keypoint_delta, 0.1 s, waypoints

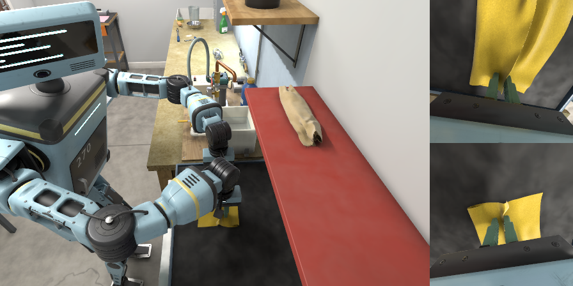R 27 733 458, 1 100 0, -100 1 -7, 14. L 17 733 632, 2 100 0, -100 2 -6, 13. Base. Camera 746, 0 67 74, 100 0 0

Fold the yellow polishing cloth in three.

R500505499488500499509500501 L501504500508501500489501500 B500500500
